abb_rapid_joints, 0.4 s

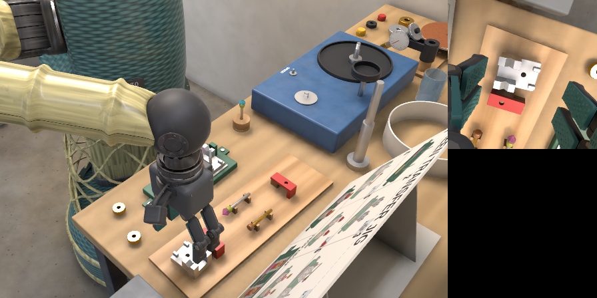R joints 121 28 69 103 116 80 -50, 694 -7 91, -1 0 -100, -88 -47 1, 79. Torso joints 396. Camera 1137 -105 697, -68 25 -68, 34 94 1
MoveAbsJ [120.5,27.9,69.3,103.0,115.8,79.7,-50.3], vmax, fine, tool0;
g_MoveTo 78.7;
Set_torso [396.3];

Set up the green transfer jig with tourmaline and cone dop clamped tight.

MoveAbsJ [119.5,27.6,68.8,103.2,114.6,78.6,-51.1], vmax, fine, tool0;
g_MoveTo 73.7;
